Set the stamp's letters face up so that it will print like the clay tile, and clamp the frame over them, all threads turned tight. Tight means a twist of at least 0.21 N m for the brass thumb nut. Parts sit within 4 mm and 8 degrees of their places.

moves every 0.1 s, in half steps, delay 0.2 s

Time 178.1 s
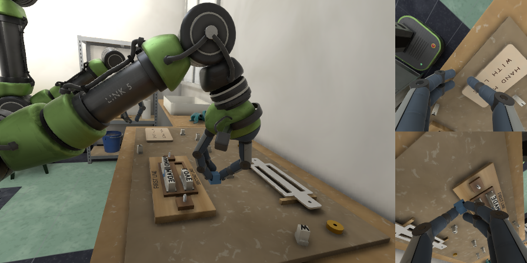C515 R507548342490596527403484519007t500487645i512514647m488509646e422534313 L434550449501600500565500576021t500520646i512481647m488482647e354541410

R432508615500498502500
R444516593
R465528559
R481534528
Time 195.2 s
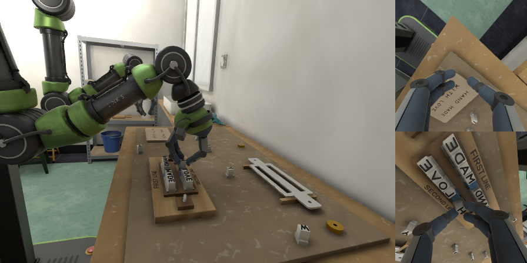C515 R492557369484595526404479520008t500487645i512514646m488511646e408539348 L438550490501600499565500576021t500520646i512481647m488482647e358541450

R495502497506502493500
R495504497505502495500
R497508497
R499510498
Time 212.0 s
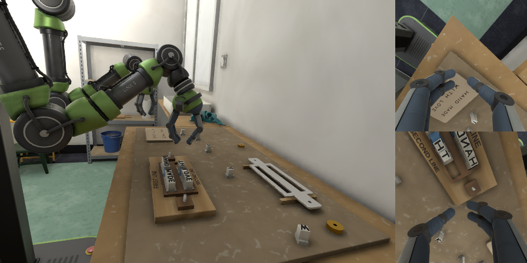C515 R489552404494600501401494516021t500480646i512519647m488518647e414537362 L438550490501600499565500576021t500520646i512481647m488482647e359541450

R489498666
R489498666500504498500
R489498666
R489498666502504499500
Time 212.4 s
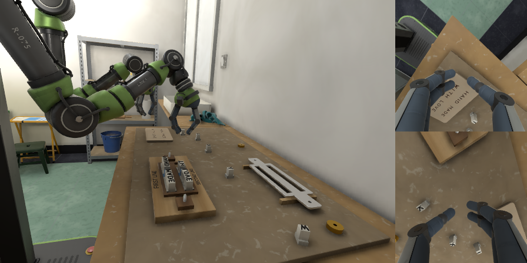C515 R488552432495600500402495517021t500480646i512519647m488518647e421531377 L438550490501600499565500576021t500520646i512481647m488482647e358541450

R488498662
R490498656502504499500
R492502632
R493508603
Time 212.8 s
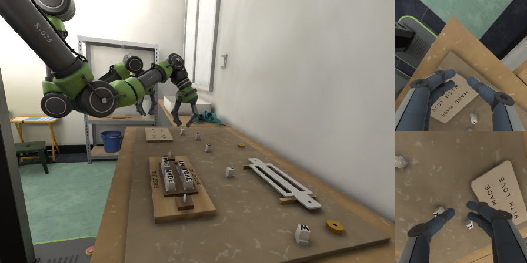C515 R486552459495600500402495519021t500480646i512519647m488518647e425521394 L438550490501600499565500576021t500520646i512481647m488482647e358541450

R495516563
R497522530
R498522508
R499520498
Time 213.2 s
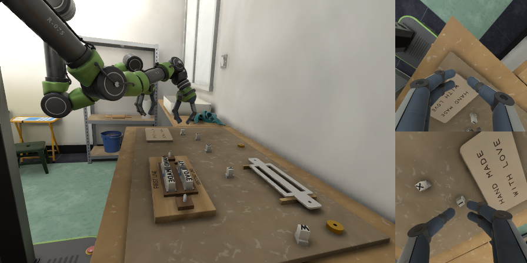C515 R485555473495600500402495520021t500480646i512519647m488518647e427513403 L438550491501600499565500576021t500520646i512481647m488482647e358541450

R499514496
hold
hold
hold
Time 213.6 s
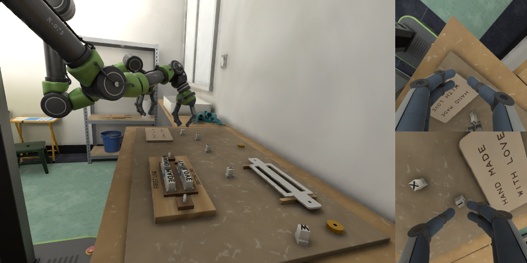C515 R485558473495600501402495520021t500480646i512519647m488518647e427513403 L438550490501600499565500576021t500520646i512481647m488482647e358541450

hold
hold
hold
hold
R499498496
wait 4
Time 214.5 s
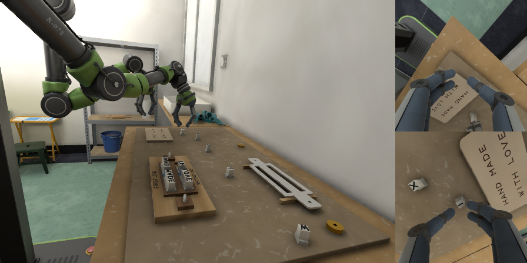C515 R485558473495600501402495520021t500480646i512519647m488518647e427514403 L438550490501600499565500576021t500520646i512481647m488482647e358541450

R498506500
R498516500500498500500
R498524500
R499528498
R499524498
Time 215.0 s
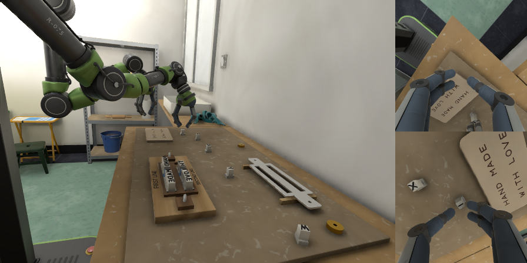C515 R485559473495600501402495520021t500480646i512519647m488518647e427514402 L438550490501600499565500576021t500520646i512481647m488482647e358541450

R499520498
hold
hold
hold
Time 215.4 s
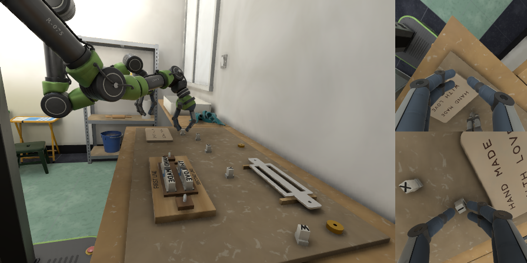C515 R485563473495600501402495519021t500480646i512519647m488518647e426514402 L438550490501600499565500576021t500520646i512481647m488482647e358541450

Rt500504500i500495500m500495500
Rt500505500i500494500
Rt500505500i500494500m500495500
Rt500505500i500495500m500495500
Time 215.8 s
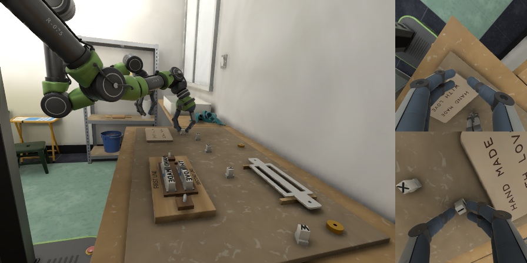C515 R485564473495600501402495519015t500483646i512515647m488515647e426514402 L438550490501600499565500576021t500520646i512481647m488482647e358541450

Rt500504499i500497499m500497499
Rt500504498i500496498m500497498
Rt500505498i500494498m500496499
hold
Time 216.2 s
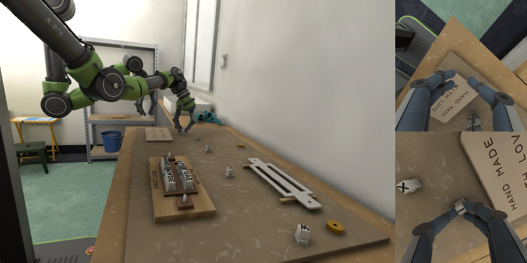C515 R485564473495600501402495519008t500487645i512513647m488511646e426514402 L438550490501600499565500576021t500520646i512481647m488482647e358541450

hold
R499482498
R500462494
R501430482
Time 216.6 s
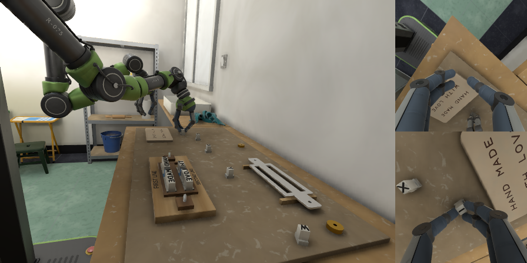C515 R485563473495600501402495519006t500487645i512513647m488508646e426514402 L438550490501600499565500576021t500520646i512481647m488482647e358541450

R502410459
R502420418500502500500
R502446379
R503472348
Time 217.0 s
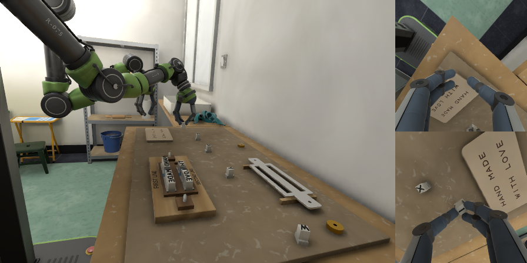C515 R486551468495600501402495520006t500487645i512513647m488508646e426516399 L438550491501600499565500576021t500520646i512481647m488482647e358541450

R502488336
R503496332498502501500
R503500332
R504500330
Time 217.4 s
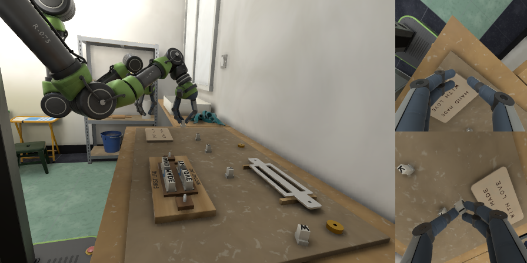C515 R487548442495600501402495520006t500487645i512513647m488508646e423527384 L438550490501600499565500576021t500520646i512481647m488482647e358541450

R504500330498502500500
R504500330
R503500332498504500500
R505498334
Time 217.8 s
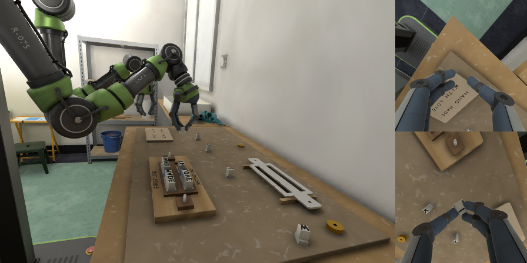C515 R488548414495600501402495522006t500487645i512513647m488508646e418535368 L438550490501600499565500576021t500520646i512481647m488482647e358541450

R504498338
R503502356
R501506381
R501518424t500503499i500493497
